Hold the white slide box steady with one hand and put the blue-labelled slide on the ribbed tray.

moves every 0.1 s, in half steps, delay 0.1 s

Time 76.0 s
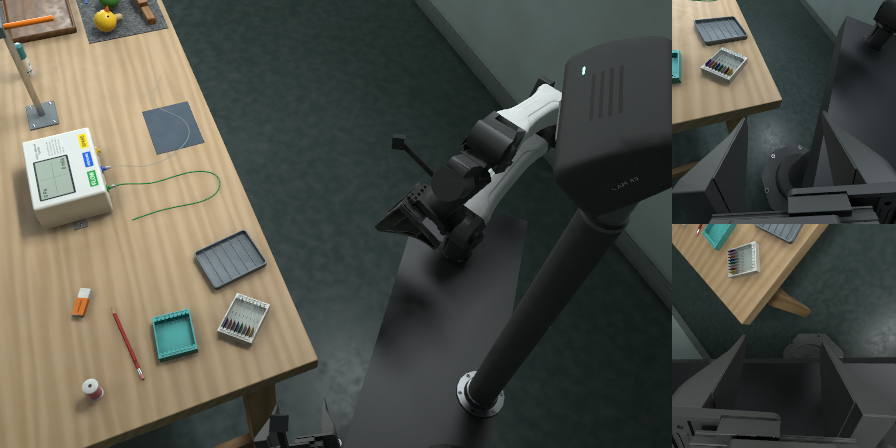C554 R540728421447584488543539581075 L505736334508548587595469508075

hold
R493494491492506499500 L508504501493510506500
R479486476477514497500 L520512504484526517500
R464482466468524493500 L529516510477544530500
R449478455459532490500 L535516514472558542500
R436476450455538488500 L535514514471566551500
R428480444453540487500 L535514510473570556500
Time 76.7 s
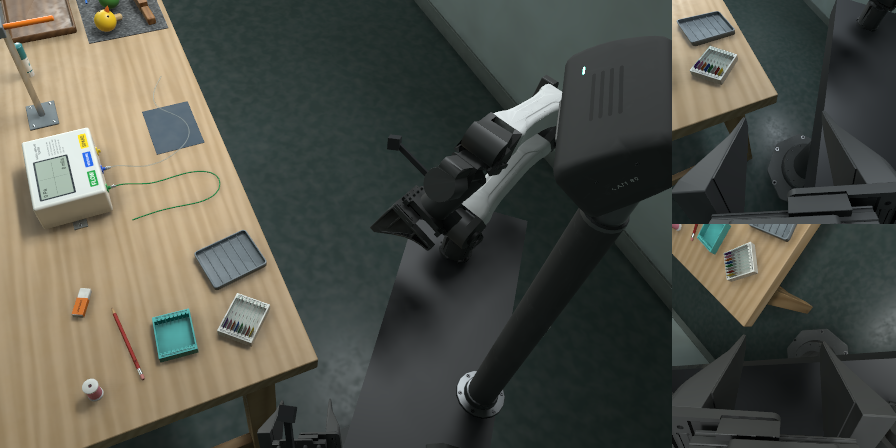C554 R538729420450586488552541575075 L508737335516554583597477497075

R422488447454542485500 L533516505473572556500
R418494447453542483500 L530518501475574557500
R411498448453542483500 L528518501476574557500
R404500445453544483500 L522520498478576558500
R397506445456544482500 L519520497478576558500
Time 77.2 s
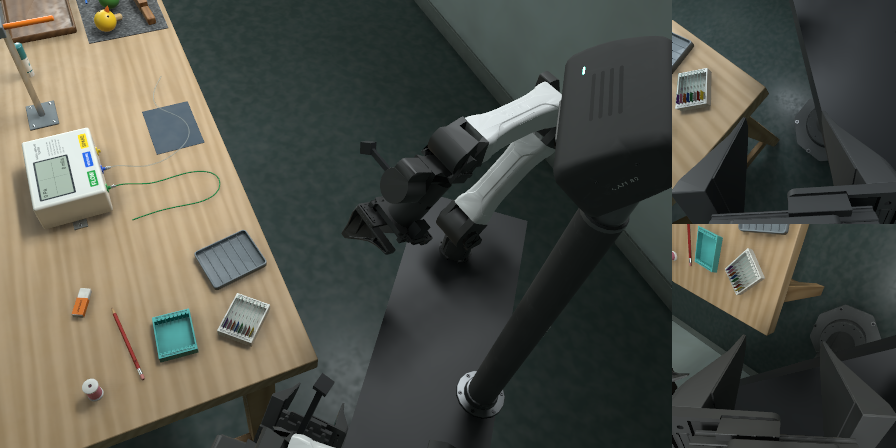C554 R526729414458589484574544551075 L514738339526570567591506459075

R394508443456544482500 L511520494478576558500
R392512447456544482500 L501520498481576561500
R393518450456544482500 L486520503486576566500
R396526453458542481500 L475520507487576568500
R398534454458540481500 L468518509488576566500
